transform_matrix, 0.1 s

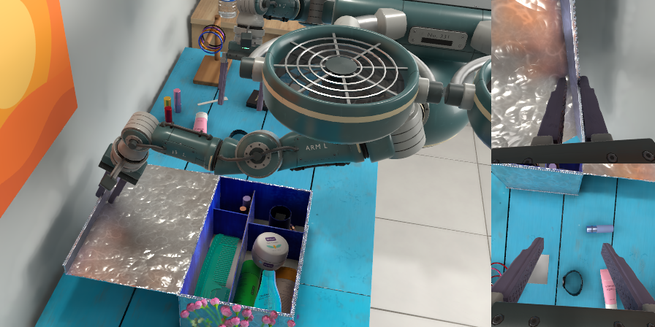R 344 -74 210, 1 42 -91, 100 0 1, 80. L 568 216 135, 43 -11 -89, 90 0 44, 17. Camera 134 1084 1041, 12 -75 -65, -98 -19 4
right matrix: -0.001 1.000 0.012 0.344 0.910 -0.004 0.415 -0.074 0.415 0.012 -0.910 0.210; gripper: 0.080
left matrix: 0.048 0.899 0.434 0.568 0.994 -0.001 -0.108 0.216 -0.097 0.437 -0.894 0.135; gripper: 0.017

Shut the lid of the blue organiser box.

right matrix: -0.001 1.000 0.013 0.344 0.910 -0.004 0.415 -0.074 0.415 0.012 -0.910 0.210
left matrix: 0.049 0.898 0.436 0.569 0.994 -0.001 -0.110 0.216 -0.098 0.439 -0.893 0.136; gripper: 0.014
